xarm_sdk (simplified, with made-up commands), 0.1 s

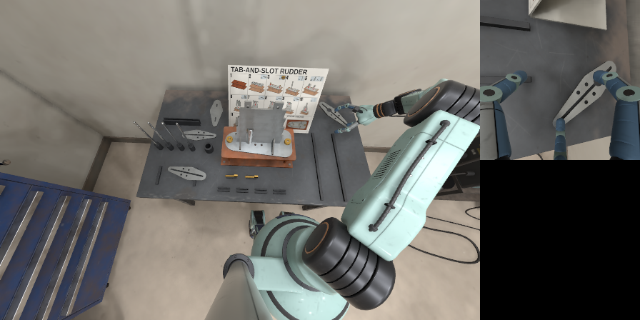R 541 -283 808, 23 45 -86, 88 -47 -1, 114, tips 0 -65 147, 57 33 147, -56 33 147. Base. Camera 29 214 1500, 37 2 -93, 5 -100 0
arm.set_servo_cartesian([541.3, -283.2, 808.1, -179.5, -30.7, 61.9])
arm.set_gripper_position(683)
arm.move_thumb(0.0, -65.0, 146.8)
arm.move_index(56.6, 32.6, 146.7)
arm.move_middle(-55.7, 33.5, 146.6)
base.move(0.0, 0.0, 0.0)

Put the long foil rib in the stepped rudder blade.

arm.set_servo_cartesian([528.0, -282.8, 807.1, -179.0, -30.4, 63.1])
arm.set_gripper_position(699)
arm.move_thumb(0.0, -64.9, 146.7)
arm.move_index(56.7, 32.2, 146.5)
arm.move_middle(-62.3, 30.7, 145.8)
base.move(-0.1, 0.0, 0.0)
